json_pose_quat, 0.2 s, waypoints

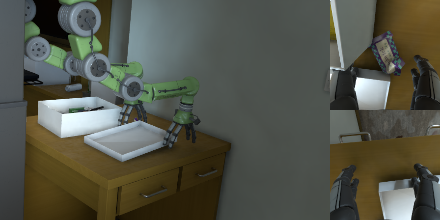R 592 -287 39, 1 7 -100, -100 8 0, 126, tips 19 -74 147, 18 74 146, -18 74 147, -18 -74 147. L 597 20 43, 0 -7 -100, 100 6 0, 126, tips 19 74 147, 18 -74 147, -18 -74 147, -18 74 147. Base. Camera -733 -1308 603, 74 63 -25, 66 -74 11
{"right": {"position": [0.592, -0.287, 0.039], "rotation": [0.027, -0.679, 0.734, 0.022], "gripper": 0.126, "thumb": [0.019, -0.074, 0.147], "index": [0.018, 0.074, 0.146], "middle": [-0.018, 0.074, 0.147], "ring": [-0.018, -0.074, 0.147]}, "left": {"position": [0.597, 0.020, 0.043], "rotation": [0.026, 0.687, 0.726, -0.025], "gripper": 0.126, "thumb": [0.019, 0.074, 0.147], "index": [0.018, -0.074, 0.147], "middle": [-0.018, -0.074, 0.147], "ring": [-0.018, 0.074, 0.147]}, "base": [0.000, 0.000, 0.000]}

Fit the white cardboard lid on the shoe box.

{"right": {"position": [0.593, -0.288, 0.048], "rotation": [0.033, -0.676, 0.736, 0.031], "index": [0.018, 0.074, 0.147]}, "left": {"position": [0.598, 0.018, 0.049], "rotation": [0.033, 0.687, 0.725, -0.032], "thumb": [0.019, 0.075, 0.147]}}
